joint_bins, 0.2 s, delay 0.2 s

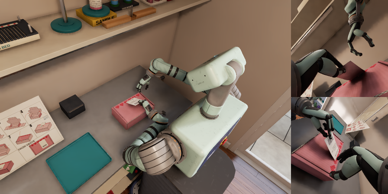R joints 42 38 -29 85 106 -92 -21, 501 -163 141, 1 0 -100, 18 98 0, 38, tips 13 14 104, 18 65 105, 4 64 105. L joints 31 3 -75 84 -38 -103 133, 434 -72 132, 87 -2 -50, -50 -13 -86, 0, tips 13 -33 104, 14 -41 105, 6 -38 52. Torso joints 323. Base. Camera -92 491 1017, 44 -52 -73, -68 -73 10

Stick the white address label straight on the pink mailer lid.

134 116 121 121 122 131 128 122 128 128 128 128 128 128 128 128 128 125 126 126 121 124 129 134 0 128 128 128 128 128 128 128 128 128 128 128 128 128
